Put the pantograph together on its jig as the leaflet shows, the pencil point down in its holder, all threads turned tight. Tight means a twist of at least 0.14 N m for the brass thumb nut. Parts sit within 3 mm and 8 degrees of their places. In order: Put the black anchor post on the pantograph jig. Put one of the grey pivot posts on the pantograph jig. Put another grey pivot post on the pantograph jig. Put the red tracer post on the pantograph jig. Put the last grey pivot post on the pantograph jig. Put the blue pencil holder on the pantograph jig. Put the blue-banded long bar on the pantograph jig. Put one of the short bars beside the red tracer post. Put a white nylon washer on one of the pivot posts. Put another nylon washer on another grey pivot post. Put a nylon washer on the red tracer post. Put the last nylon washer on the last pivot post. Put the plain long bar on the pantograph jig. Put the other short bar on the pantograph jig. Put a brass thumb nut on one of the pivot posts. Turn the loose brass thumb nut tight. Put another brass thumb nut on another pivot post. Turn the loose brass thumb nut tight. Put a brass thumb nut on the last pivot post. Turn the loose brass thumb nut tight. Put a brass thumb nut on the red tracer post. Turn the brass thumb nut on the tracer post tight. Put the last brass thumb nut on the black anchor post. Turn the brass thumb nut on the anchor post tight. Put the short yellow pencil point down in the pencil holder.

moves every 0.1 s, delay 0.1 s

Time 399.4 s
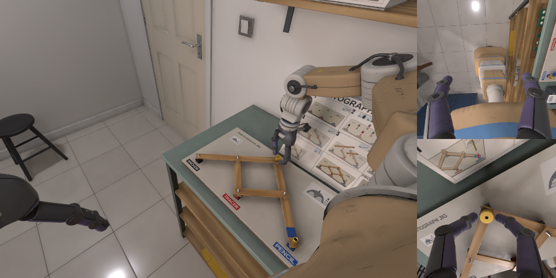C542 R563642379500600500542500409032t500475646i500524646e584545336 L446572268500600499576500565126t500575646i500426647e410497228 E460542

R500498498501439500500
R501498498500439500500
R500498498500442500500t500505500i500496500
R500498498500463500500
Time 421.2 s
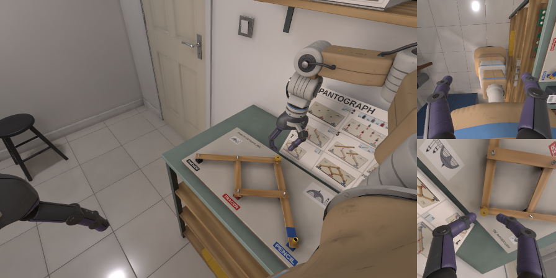C542 R562625373500600500400500497037t500473645i500526646e592541332 L446572268500600499576500565126t500575646i500426647e410497227 E460542

B481500500
B475500500
B469500500
B462500500
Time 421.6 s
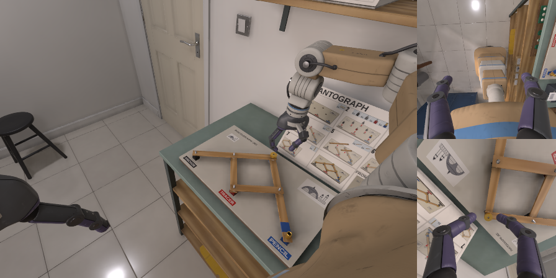C542 R562625372500600500400500497037t500473645i500526646e594541330 L446572268500600499576500565126t500575646i500426647e412497226 E460542

B456500500
B451500500
B446500500
B442500500
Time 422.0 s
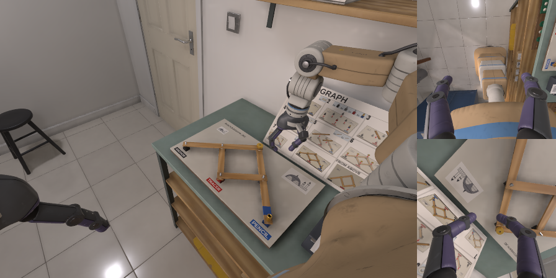C542 R562625372500600500400500497037t500473645i500526646e595541329 L446572268500600499576500565126t500575646i500426647e412497225 E460542

B437500500
B434500500
B429500500
B427500500
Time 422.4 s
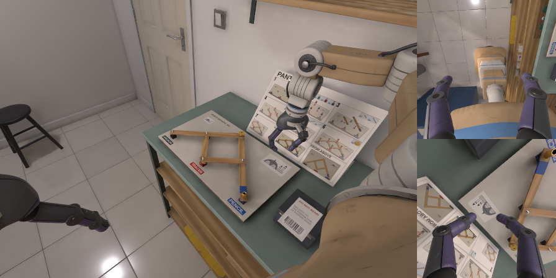C542 R562625372500600500400500497037t500473645i500526646e595541328 L446572268500600499576500565126t500575646i500426647e413497224 E460542

B427500500
B424500500
B424500500
B424500500
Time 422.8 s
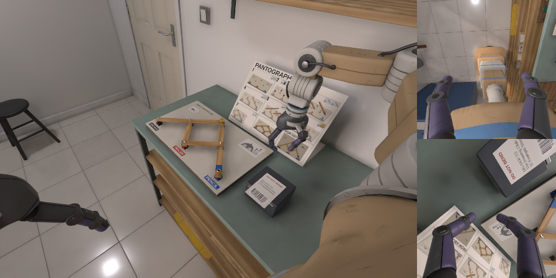C542 R562625373500600500400500497037t500473645i500526646e595541329 L446572268500600499576500565126t500575646i500426647e413497225 E460542

B426500500
B427500500
B427500500
R500498498 B431500500
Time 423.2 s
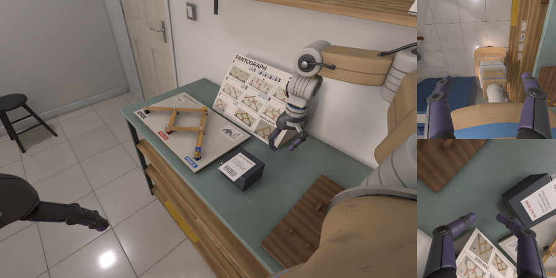C542 R562625373500600500400500497037t500473645i500526646e594541329 L446572268500600499576500565126t500575646i500426647e412497225 E460542

B434500500
B437500500
B442500500
B447500500
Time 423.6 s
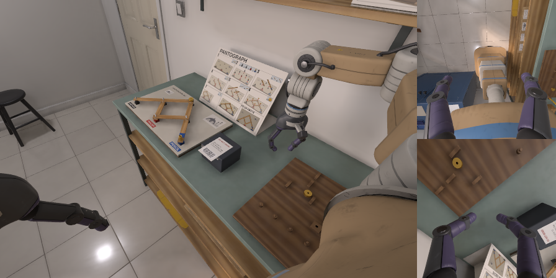C542 R561625373500600500400500497037t500473645i500526646e593541331 L445572268500600499576500565126t500575646i500426647e411497226 E460542

B451500500
B457500500
B465500500
B471500500
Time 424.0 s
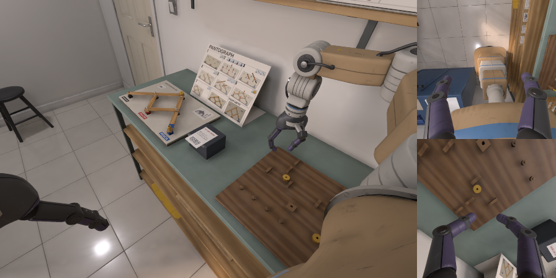C542 R561625373500600500400500497037t500473645i500526646e592541332 L445572269500600499576500565126t500575646i500426647e410497227 E460542

B477500500
B483500500
B490500500
hold
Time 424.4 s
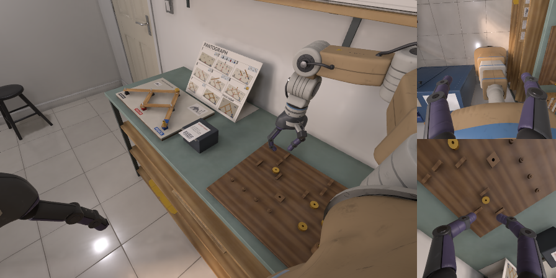C542 R561625373500600500400500497037t500473645i500526646e591541333 L445572269500600499576500565126t500575646i500426647e410497228 E460542

hold
hold
hold
hold
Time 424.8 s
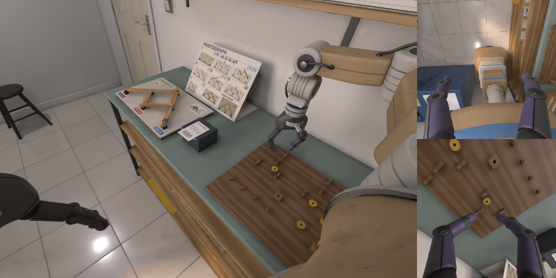C542 R562625373500600500400500497037t500473645i500526646e592541332 L446572268500600499576500565126t500575646i500426647e410497228 E460542

R500509498
R499521499500499500500
R499535499
R500542499501499500500
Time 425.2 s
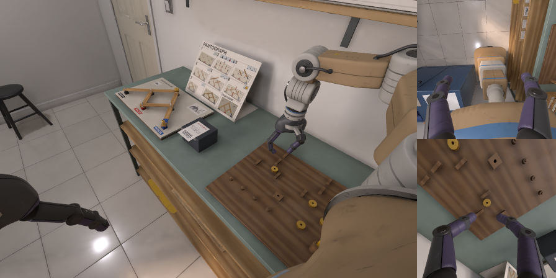C542 R561631373500600500400500497037t500473645i500526646e590543333 L446572268500600499576500565126t500575646i500426647e410497228 E460542

R500538499501499500500
R500526498
R500513498
R500503498
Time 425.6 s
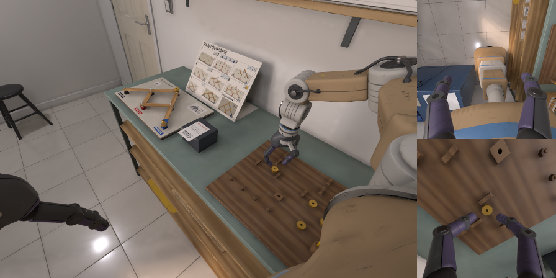C542 R562646373501600500400501496037t500473645i500526646e587547335 L446572268500600499576500565126t500575646i500426647e410497228 E460542

hold
hold
R499506499500499500500
R499514499
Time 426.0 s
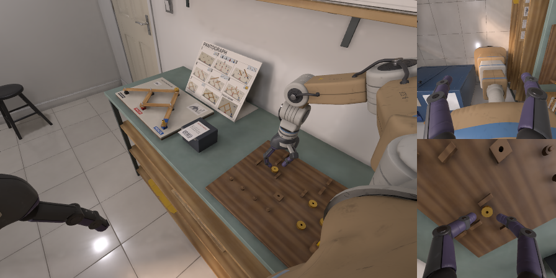C542 R562647373500600500400500496037t500473645i500526646e587548335 L446572268500600499576500565126t500575646i500426647e410497228 E460542

R499515499
R500511499
R500506498
hold
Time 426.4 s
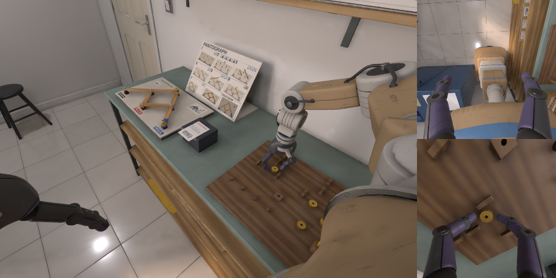C542 R561653373500600500400500495037t500473645i500526646e585550336 L446572268500600499576500565126t500575646i500426647e410497228 E460542

hold
Rt500504500i500496500
hold
Ri500496500
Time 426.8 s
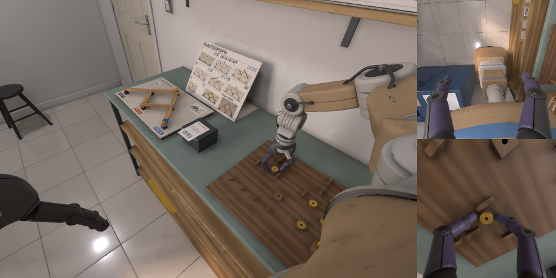C542 R561653373500600500400500495031t500476645i500524646e585550336 L446572268500600499576500565126t500575646i500426647e410497228 E460542

Rt500504500i500496500
Ri500496500
Rt500504500i500496500
Rt500504500i500496500
Rt500499500i500499500
R500498499t500503499i500493498
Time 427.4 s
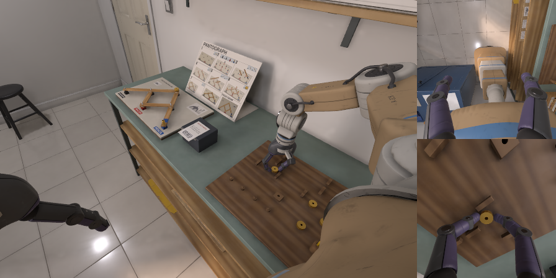C542 R561653373500600500400500495023t500480646i500520647e585550336 L446572268500600499576500565126t500575646i500426647e410497228 E460542

Rt500507497i500487495
Rt500510496i500484494
Ri500486495
Rt500510497i500486495
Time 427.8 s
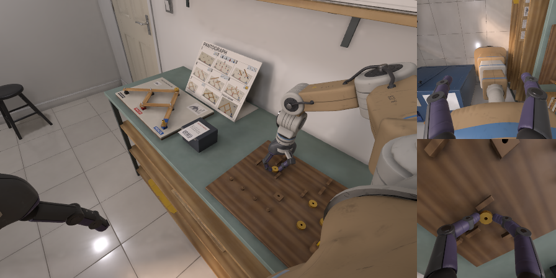C542 R561653373500600500400500495020t500481645i500517646e585550336 L446572268500600499576500565126t500575646i500426647e410497228 E460542

hold
Rt500507498i500491497
R500496498t500504499i500495498
R500488498i500495499
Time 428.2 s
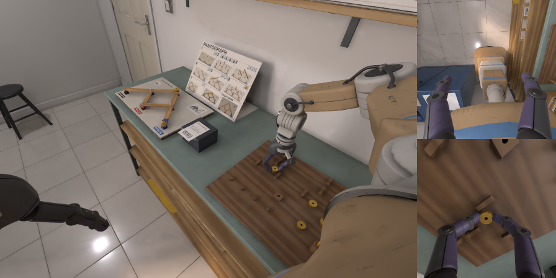C542 R561653373500600500400500495020t500481645i500518646e585550336 L446572268500600499576500565126t500575646i500426647e410497228 E460542

R500478499t500504499
R500462499
R499448498500498501500i500492498
R496443498500488500500t500506498i500490497
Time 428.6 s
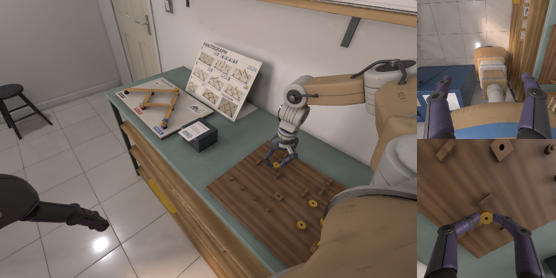C542 R561642373500600501400500495021t500481645i500519647e590545333 L446572268500600499576500565126t500575646i500426647e410497228 E460542

R492447499499476500500t500507498i500489496
R488467500499464499500t500508497i500488495e492488505
R485485501500456499500t500509497i500487495e488489507
R484495501500453500500t500510496i500485494e486490509 Le501500501
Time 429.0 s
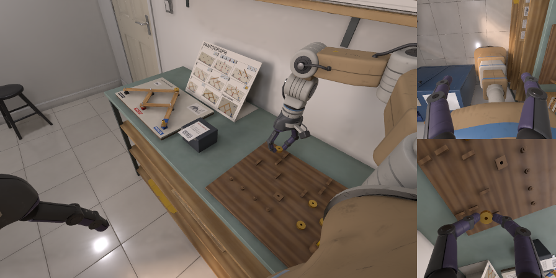C542 R558625374500600501410500457020t500481645i500517646e589540334 L446572268500600499576500565126t500575646i500426647e410497228 E460542

R485497500499452500500i500486495e485492508
R486498500500452500500t500511497i500485495
R485498500501451500500
R485498500501452500500
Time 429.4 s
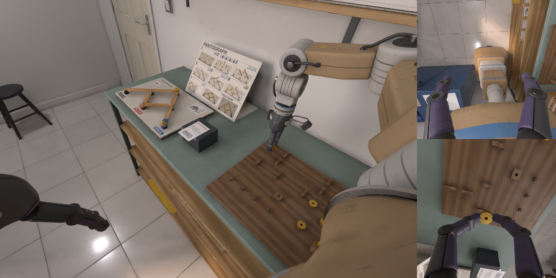C542 R552625374499600500459500409019t500481645i500518646e584538336 L446572268500600499576500565126t500575646i500426647e410497228 E460542

R485498500500452500500
R485498500500452500500
R485498500501452500500
R485498500501451500500e485494506
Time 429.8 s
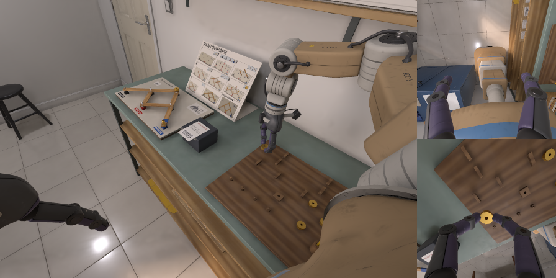C542 R545625375499600500527500404019t500482646i500518646e579537339 L446572268500600499576500565126t500575646i500426647e410497228 E460542

R485498501501452500500e483493506
R485498501500451500500
R485498500500451500500
R485497500501451500500
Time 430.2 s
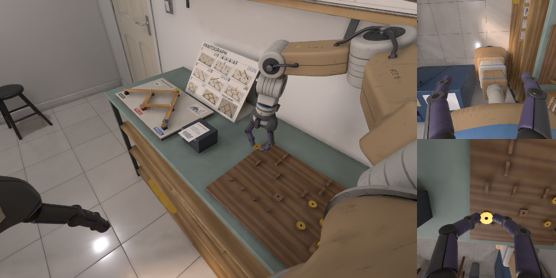C542 R539625376500600500583500445019t500482646i500518646e573535341 L446573268500600499576500565126t500575646i500426647e410497228 E460542

R486498500501453500500 L500499498
R485498500500453501500
R486498500500457501500
R490498500501466500500
